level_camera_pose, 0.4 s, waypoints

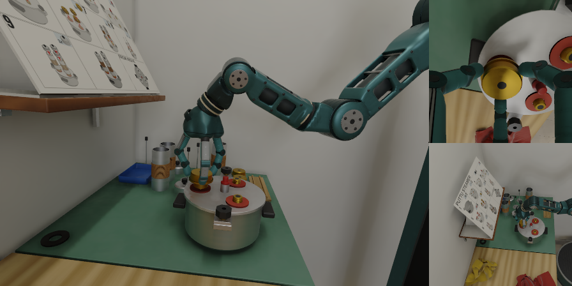R -19 194 506, 1 100 0, 94 -1 -34, 53, tips 0 -34 153, 31 18 152, -30 17 152. Base. Camera 341, 2 22 97, 100 -7 0
R495548376501600500594499466053t500500500i500500500m500500500 B500500500

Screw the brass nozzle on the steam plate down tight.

R495548376500600500597500475035t500506499i493496498m507496498 B501500500
